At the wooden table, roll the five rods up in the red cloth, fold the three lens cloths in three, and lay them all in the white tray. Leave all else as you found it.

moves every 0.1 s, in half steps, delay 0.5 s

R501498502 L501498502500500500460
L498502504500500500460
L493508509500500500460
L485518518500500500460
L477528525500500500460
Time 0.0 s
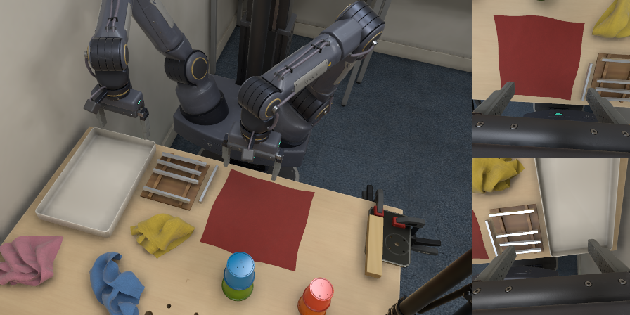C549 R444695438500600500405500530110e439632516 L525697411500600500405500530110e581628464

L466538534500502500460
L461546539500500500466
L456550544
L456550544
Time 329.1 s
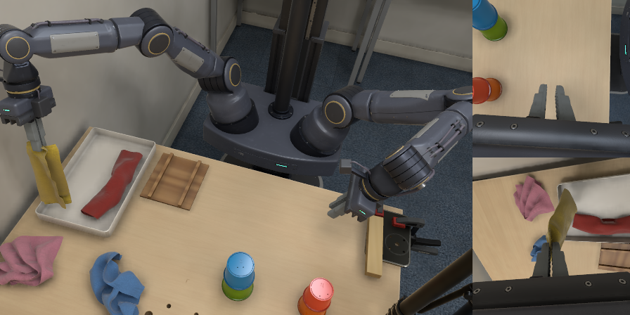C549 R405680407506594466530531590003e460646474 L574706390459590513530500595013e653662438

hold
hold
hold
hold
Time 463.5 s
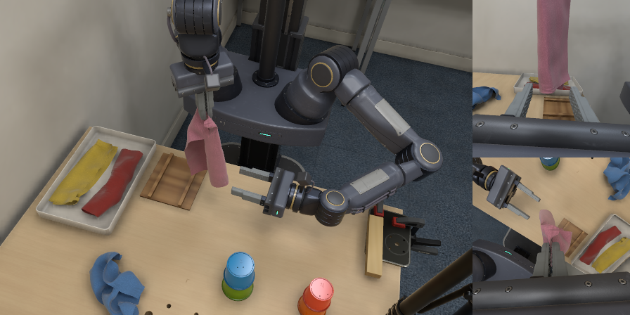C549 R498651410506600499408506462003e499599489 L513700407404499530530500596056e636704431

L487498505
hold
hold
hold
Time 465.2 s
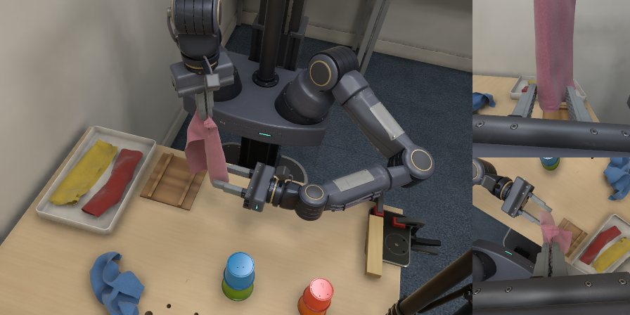C549 R498651410507600499408506462003e499599489 L505700409404500530530500596038e631704426

L499498503500500500494
hold
L499498503500500500494
hold
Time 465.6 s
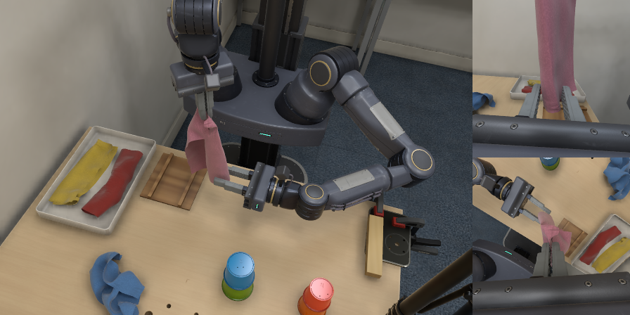C549 R498651410507600499408506462003e499599489 L505700409404500530530500596026e631704426

L498500501500500500495
hold
L499498503
L501498502
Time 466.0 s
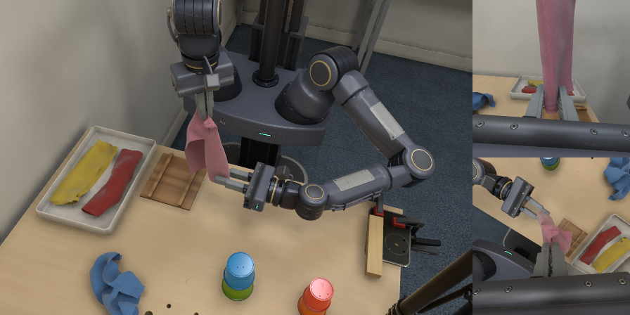C549 R498651410507600499408506462003e499599489 L505700409404499530530500596014e631704426

L504498502498500497496
R499502505497502499500 L505500501497500495500
R500504507496504498500 L510500501496500493500
R500506507495504496500 L517500502497500490500
R500508507495504496500 L522500501496500486500
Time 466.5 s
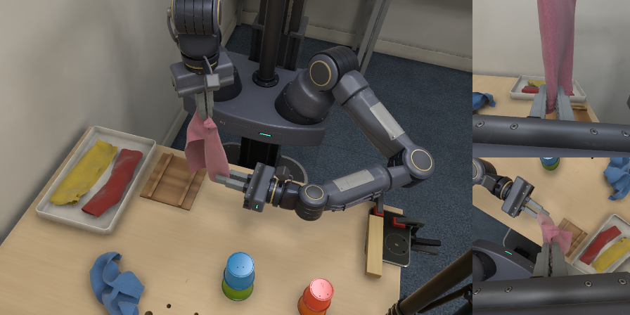C549 R498651410507600499408506462003e499599489 L505700409404499530530500596012e631704426

R501510509494506494500 L526500501494500482500
R502512511491508493500 L530500499492500479500
R503514512490508492500 L534498499493500476500
R503516512490508492500 L537498499492502475500
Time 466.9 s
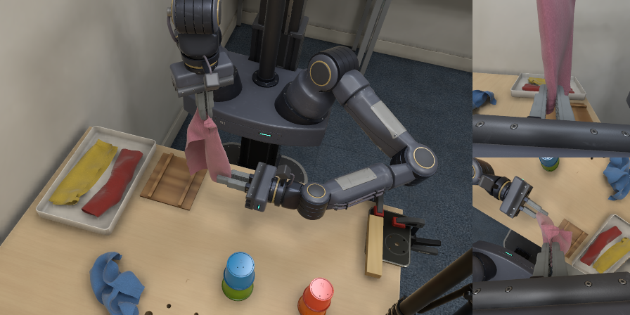C549 R498652410508600497407506464003e498599491 L506700409405504529530501596012e633699426

R502518511490508492500 L539498500491502473500
R503518510489510493500 L538498498491500473500
R504518511488510491500 L538496498491500473500
R505520513489510490500 L537496499491500473500
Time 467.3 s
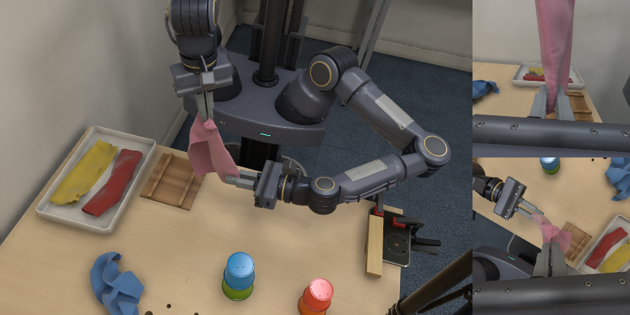C549 R498655412511599492406508468003e496597496 L512701409406517529529500596012e638687427

R504522511490508492500 L537496499491500473500e506432518
R506522510490508492500 L537496499491500473500e501434518
R506522510489510490500 L538494501491500473500e497434518
R507522512489510490500 L535494500491500473500
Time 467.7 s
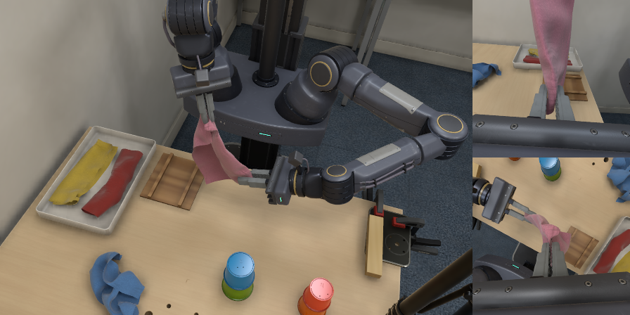C549 R499659413516597484404512473003e493595502 L521700408411537528530500595012e641670430

R507522512490510492500 L535494500491500473500
R509522511489508493500 L533494501491500473500
R508524509489508493500 L533492501491500473500
R509524511490510492500 L532492500491500473500
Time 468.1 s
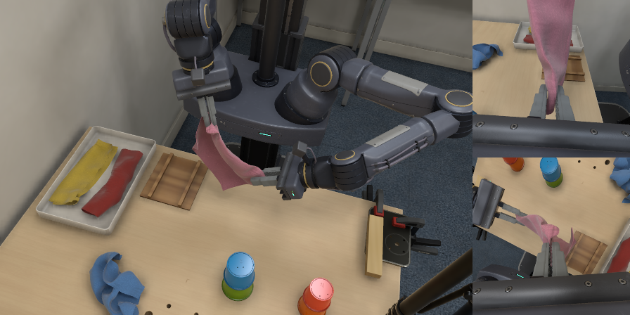C549 R501663415521595476404516478003e490593507 L529700407420555525530500595012e642656434

R509524511490510492500 L532492500491500473500
R511526510489510490500 L533492501491500473500
R511526510489508490500 L533490501491500473500
R512526509490508492500 L533490501493500472500
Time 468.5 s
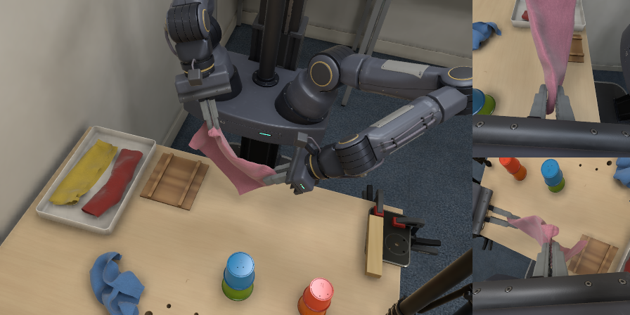C549 R503669417525591467404521483003e486593512 L536699407433571520530501596012e640642438

R512526509489510493500 L532490500492500470500
R512526509489510490500e497502506 L531490501491502473500
R512526509489508490500e495502503 L529490502491500473500
R514526508490508492500e490502499 L529490502492500475500
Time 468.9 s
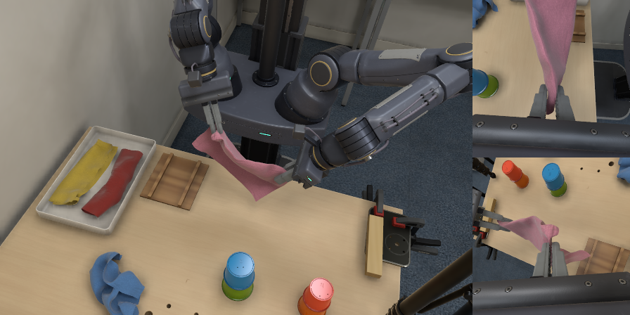C549 R505675419529586458404527489003e483592515 L544697407449585515530501595012e636631443

R514526508490508492500 L527488503492500475500
R514524508490508492500 L524490502493500476500
R511522507491508493500 L521490504492500479500
R510518506493506495500 L518492503493500481500
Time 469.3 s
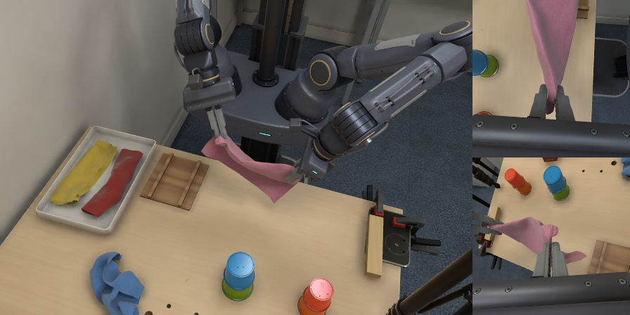C549 R508681420531581450406532493003e482593516 L551695407468594510530501595012e631623447

R510518506494506494500 L515492503494500482500
R510514506495504496500 L513492502496500486500
R507514505495504496500 L511492503496500489500
R507510505 L511494503497500490500
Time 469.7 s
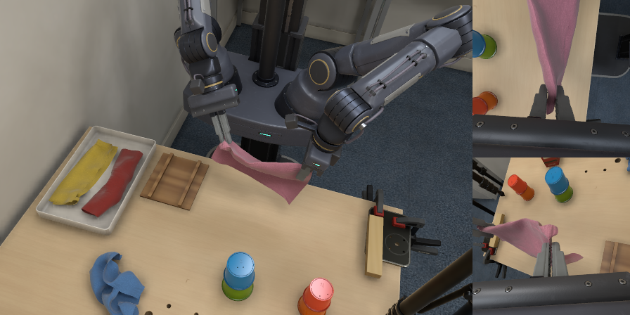C549 R511686421532576443407537496003e479593515 L556693407484599505530500595012e626617450

R503508505498502497500 L506496503498500492500
R504504502496502498500 L505496501499500494500
R501500502
L501498502499500498500
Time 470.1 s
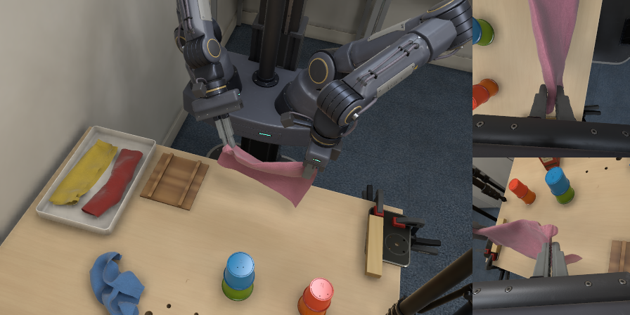C549 R513690422532572439408539498003e475594511 L559692407494600501530501595012e623614451

hold
R499500503
hold
hold
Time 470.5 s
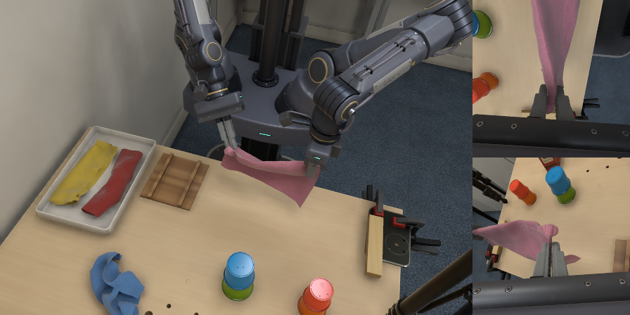C549 R514691422533571437409541499003e470595509 L560691407499600500530500595012e622613452

hold
hold
R501500502
hold
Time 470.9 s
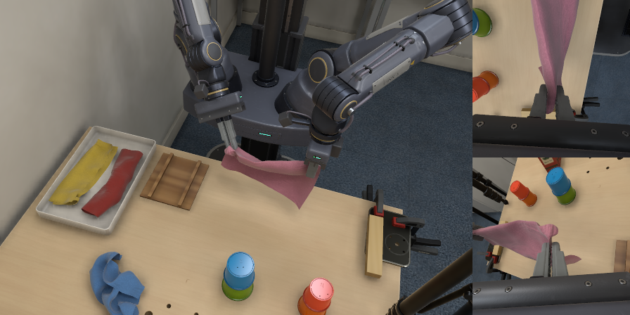C549 R514691422533571437409541499003e470595509 L561691407499600500530500595012e622613452

hold
hold
R502500503504500500500 L500500504
R501504506508500498500 L501502506
R504508507511500496500 L502506508
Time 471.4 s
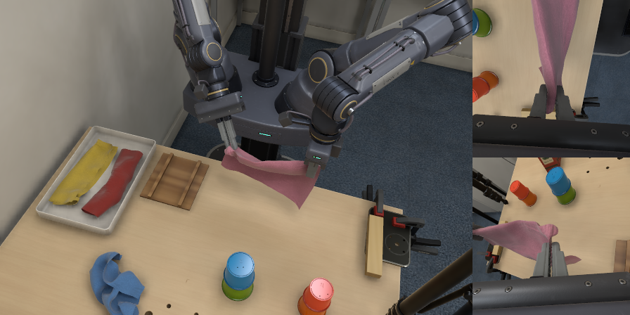C549 R514691422533571437409541499003e470595509 L560691407499600500530500595012e622613452

R501512509514502496500 L502510511
R503514512517500497500 L504516514502500499500
R503518517517500497500 L506518518
R504524519516502495500 L505522520e507504500
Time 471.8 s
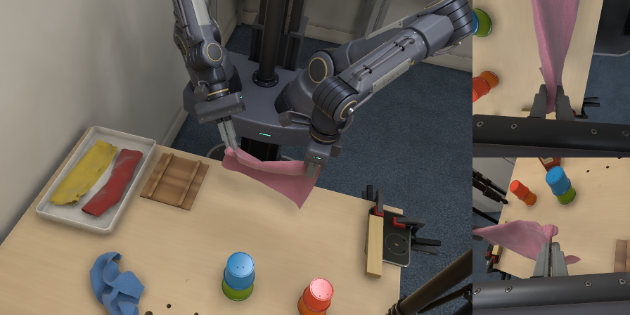C549 R514692422533572439409541499003e473594509 L560692407499600500530500595012e622613452

R505526520516502495500 L506524522e507504500
R506526522516500495500e522500482 L506526522
R506526522519500496500e521502481 L507526524502500499500
R506528522519500496500e517504478 L507526524
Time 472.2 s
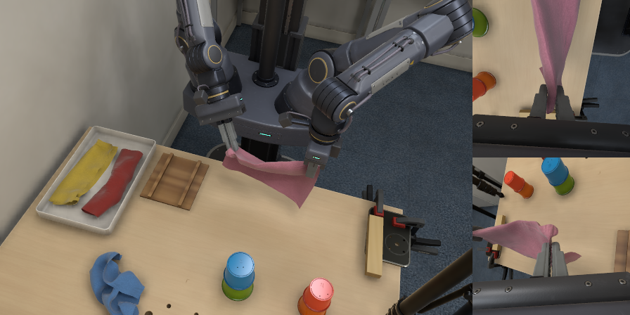C549 R515694424535577447410543504003e479594508 L561694409500600501530500595012e623613452

R505528520516500495500e515504478 L506524522
R506528522516500495500e514506476 L506526522
R506528522516500495500e514506476 L506526522502500499500
R505528520516500495500e513506474 L505526520
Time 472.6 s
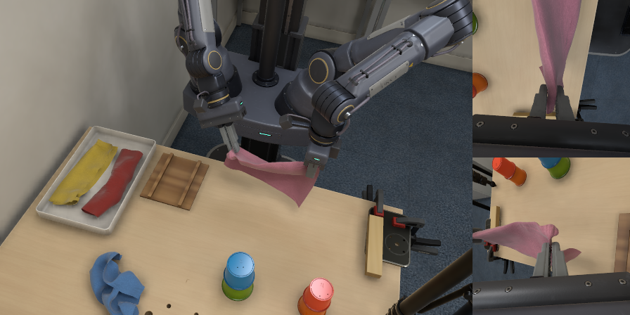C549 R516700428537582455411545510003e482594504 L563700413500600501530499595012e624614453

R505530520516500495500e511508471 L504528519
R504530519512500497500e506508471 L503530517
R502530515e500508472 L503530512502500499500
R501532513e496508470 L502532511
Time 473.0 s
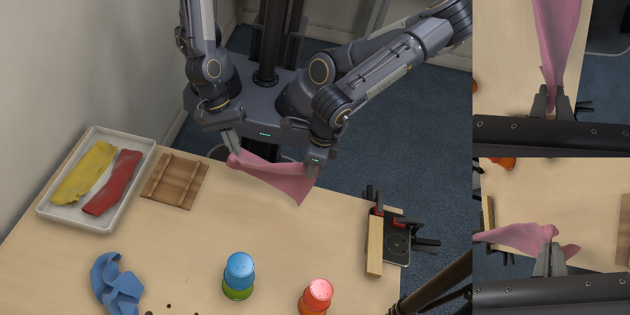C549 R517706432539585466413546516003e485595500 L564706418500600502530498595012e625614453

R502532511e491510468 L501534506
R502532511500500500500e486512464 L499530498
R501532509e483514463 L496526489
R498532501e484518461 L492518479502500499500
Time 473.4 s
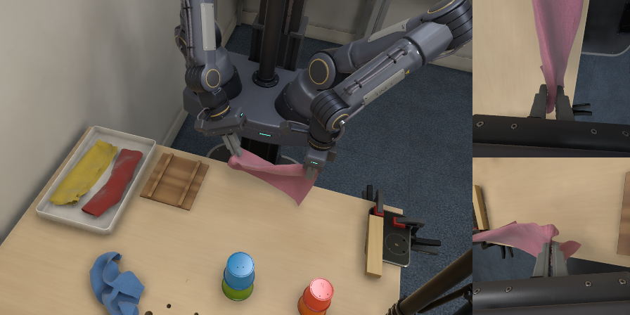C549 R518712435541587474414547520003e487597494 L565712421501600503530497595012e625616451

R496532493e483522459 L488512472
R494522482 L489506469
R491516477 L490506471
R491510473 L489504469500500500500
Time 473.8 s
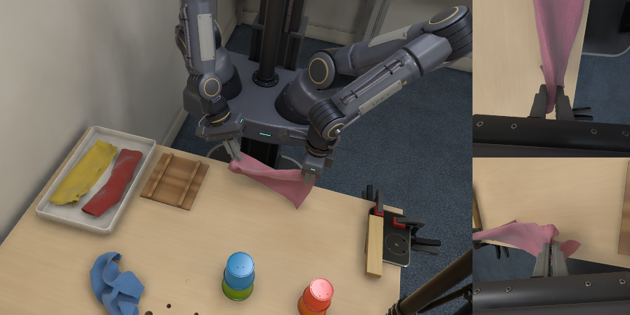C549 R519719437541587474414547520003e484599487 L565719421501600504530496595012e626620445

R489506469 L489502469
R489504469 L489502469502500499500
R488504468 L489502469
R489502469 L489502469
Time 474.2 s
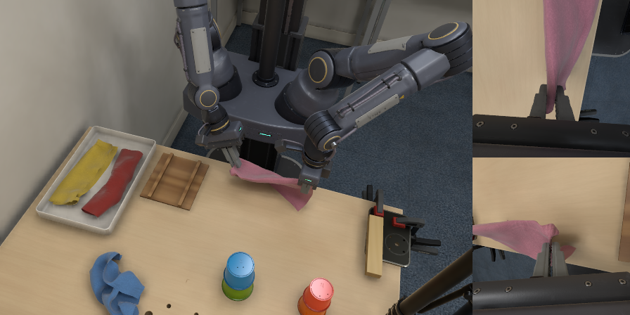C549 R518725435541587474414547520003e482603479 L563721415502600505530495595012e624625439

R488502468 L489502469
R489502469 L489506469
R489506469 L490508471502500499500
R489508469 L491512473
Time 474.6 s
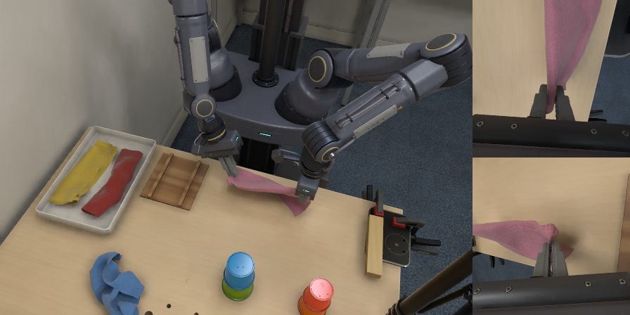C549 R516727428541587474414547520003e484605475 L561722408502600506530494595012e622628434

R490510471 L489516474
R489514474 L490520476e489530474
R490516476 L491522477
R491516477 L493520481500500500500
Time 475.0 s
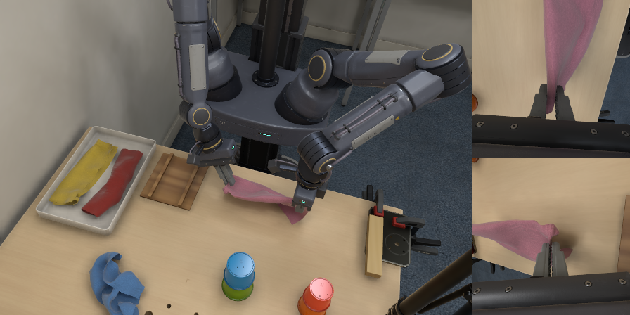C549 R514728421541587474414547520003e485607472 L559724401502600506530494595012e620632429

R493516481 L494518485
R494514485 L495514487
R496510489e508514486 L496510489499500498500
R496506493 L496506493
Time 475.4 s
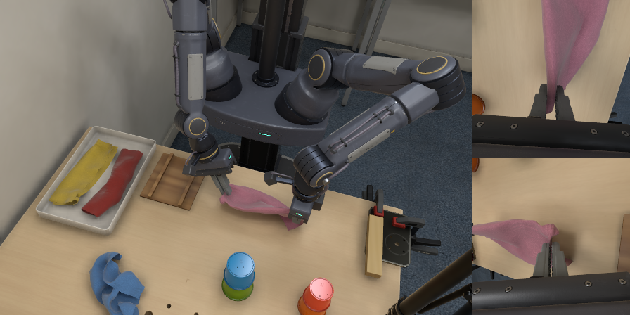C549 R512731415541587474414546520003e485611467 L557727396502600507530492595012e618637425

R498504497 L498504497
hold
hold
hold
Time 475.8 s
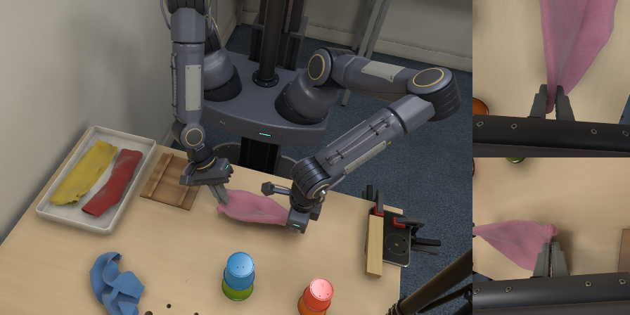C549 R510734411541587474414547520003e486614463 L556731392502600508530492595012e616640422

hold
R499494503 L499494503502500499500
R500490504 L500490504
R501484506 L500482507
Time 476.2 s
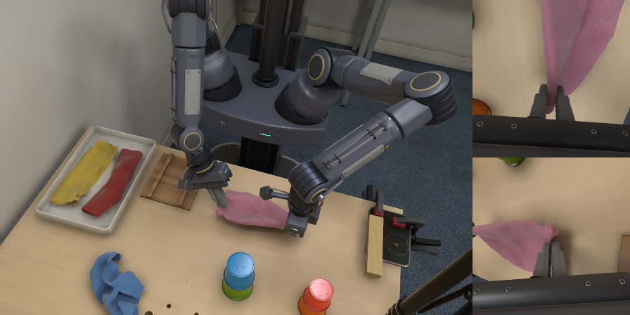C549 R510735410541587474414547520003e486615463 L556732391503600507530492595012e616641421

R501478509 L502476511
R503470512502500499500 L504468514
R503464517504500500500 L506462518503500501500
R504460519506500499500 L505458520504500500500
R504456519506500499500 L504454523506500499500
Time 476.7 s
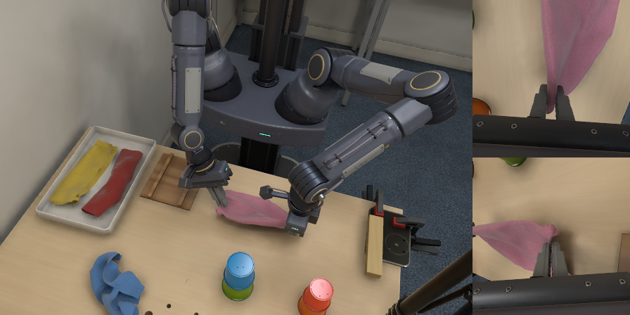C549 R510733410541587474414547520003e486614464 L556731391503600508530491595012e616640422

R506458522509500499500 L505456527505500497500e507482517
R508462525509500499500 L507460531506500499500
R509468532509500499500 L512468537506500499500
R510472536510500497500 L514474543506500499500
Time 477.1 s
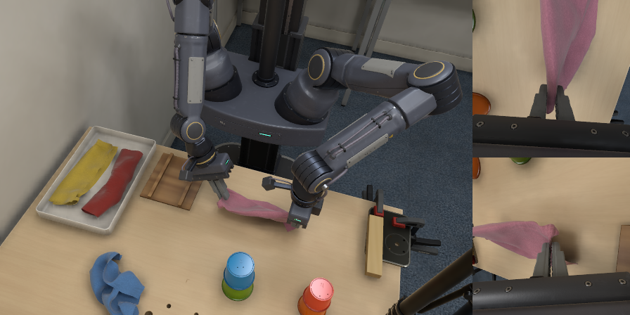C549 R511725413542588477414546522003e489609470 L557722395503599510530489595012e617635425

R513476541510500497500 L513480546505500497500
R512482544509500499500 L514484547506500499500
R512486544509500499500e512488525 L514488547506500499500
R515488545511500498500 L513488550506500499500
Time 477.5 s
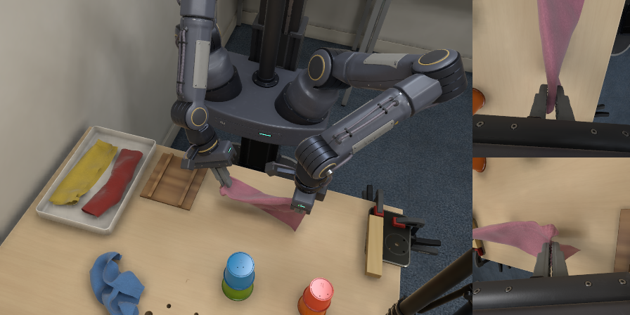C549 R512719418542589482414545524003e492605477 L558715401504599514530486594012e619630430

R514488543511500498500 L514488547506500499500
R513490546508500498500 L515488549506500499500
R513492546508500498500 L515490549508500498500e511486523
R513492546509500499500 L512492548e508488521
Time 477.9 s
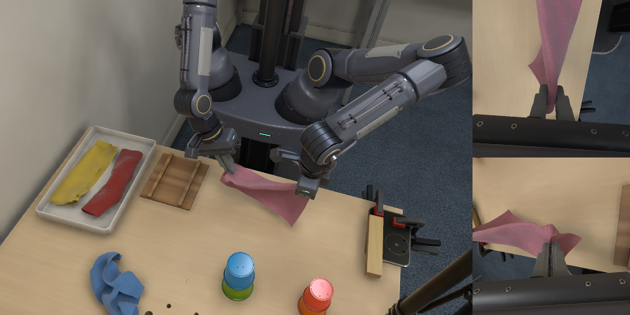C549 R515715426543589488415545527003e493601483 L561712410505598518530482594012e622626436

R513494546511500498500 L515494549505500497500e509488523
R514496547511498498500 L516494551505500497500e506484526
R513498546508498498500 L513498550508500498500
R513500546509500499500 L514500547506500499500
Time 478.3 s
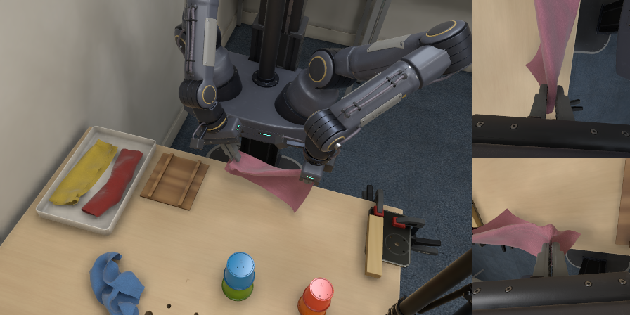C549 R518713435544589493416544530003e493599488 L564710420506597522529477593012e624621441

R513500546509500499500 L515500549506500499500
R514502547508500498500 L515500549506500499500
R513502546505500497500 L513502550
R512506544504500500500 L515504549
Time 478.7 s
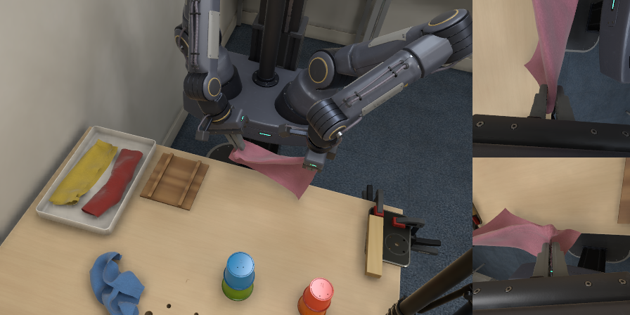C549 R521712444545589500416543533003e493597492 L568709430508596526529473592012e625618447

R512510544e505498513 L514510547
R513518541e507500505 L512518544
R509528532e507504489 L509530534
R506536522e508510470 L507538524
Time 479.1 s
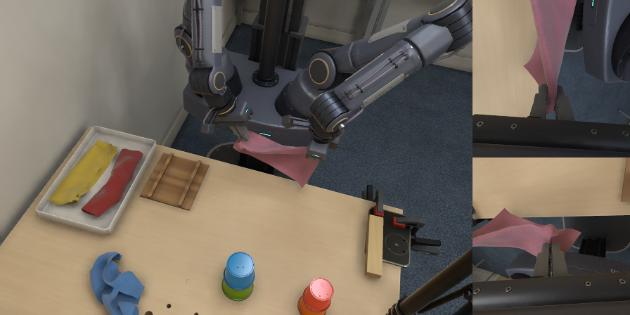C549 R524713454546589504416542535003e492596496 L571710440509595530529469591012e626614453

R502540515e508514458 L505544516
R501540509e508516454 L501544509
R501536506e504518456 L499538505
R500530504e501516462 L499532503
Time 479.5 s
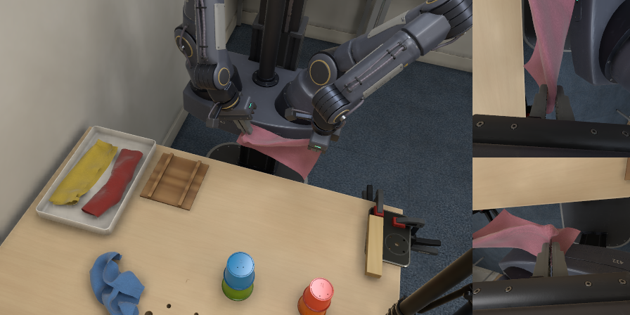C549 R527717462546589506416541536003e494596496 L574715449509595530529469591012e626612457

R499524503e501514469 L499526503
R498520504e501512474 L499520503
R499514503e501510481 L499514503
R499508503e500506488 L499508503
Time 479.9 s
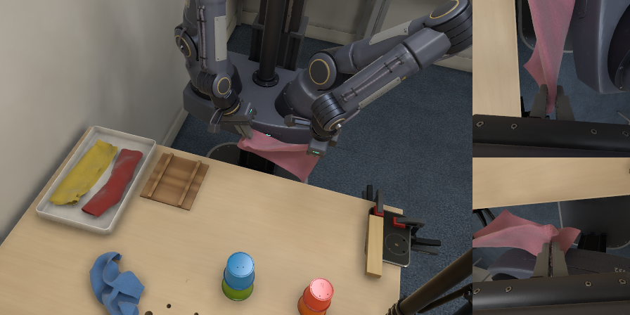C549 R527725464546589506416541536003e495599487 L574723450509595530529469591012e627618449

Re499504494 L499504503
hold
hold
hold
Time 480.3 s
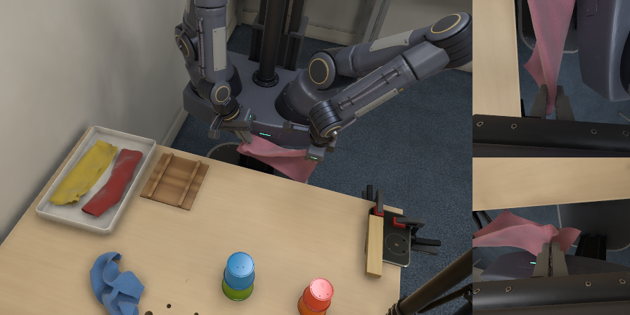C549 R527729464546589506416541536003e495602482 L574728451509595530529469591012e627622445

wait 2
R498502501 L500502500
R498506501 L500506500
R498512501 L499512498
R498518501 L498518497
R498524501 L497524495
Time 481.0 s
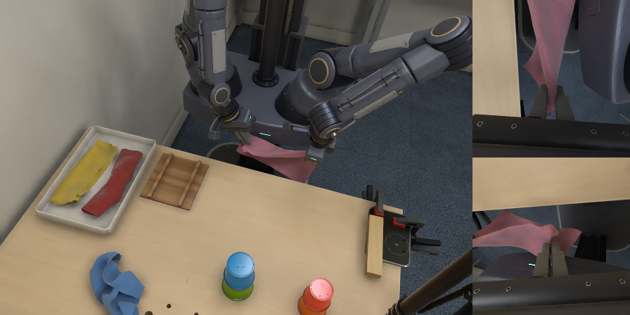C549 R527730464546589506416541536003e495602481 L574728451509595530529469591012e627622444

R499528498 L495528491
R495530491 L493526483497500499500
R493526483e503524466 L490522476e498530473
R490518476497500499500e505518476 L489514469
